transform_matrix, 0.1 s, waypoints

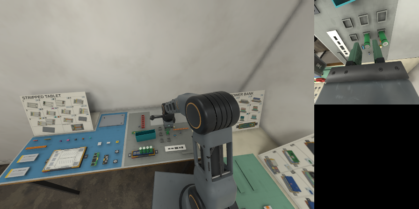R 447 138 913, 0 0 -100, 98 20 0, 30. Base. Camera 22 173 1530, 72 6 -69, 8 -100 0
matrix: -0.197 0.980 0.003 0.447 0.980 0.197 -0.003 0.138 -0.004 0.002 -1.000 0.913; gripper: 0.030
base: 0.000 0.000 0.000

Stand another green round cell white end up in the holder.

matrix: -0.200 0.980 -0.004 0.447 0.980 0.200 0.000 0.135 0.001 -0.004 -1.000 0.881
base: 0.000 0.000 -0.001
